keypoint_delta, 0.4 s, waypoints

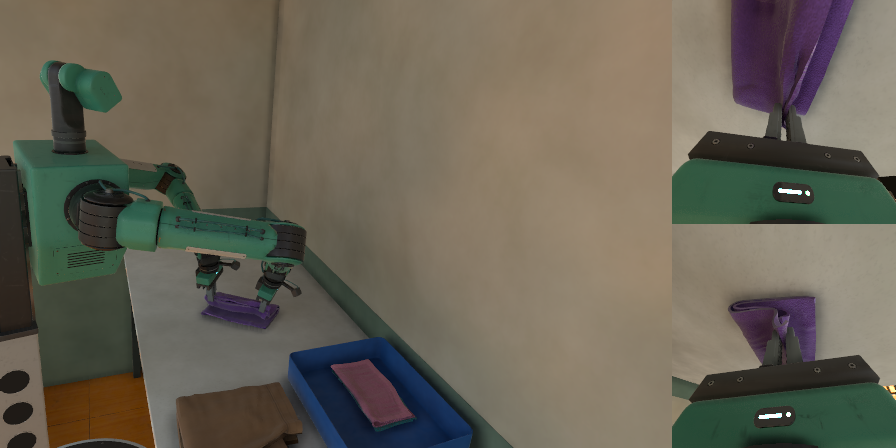R -163 826 1470, -22 94 27, -24 22 -95, 7. L -347 824 1510, 4 98 22, -20 22 -96, 8. Base. Camera 889, 3 32 95, 99 -11 0

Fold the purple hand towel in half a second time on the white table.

R520512493464486506464484515 L500506497501498510498499501 B500500500
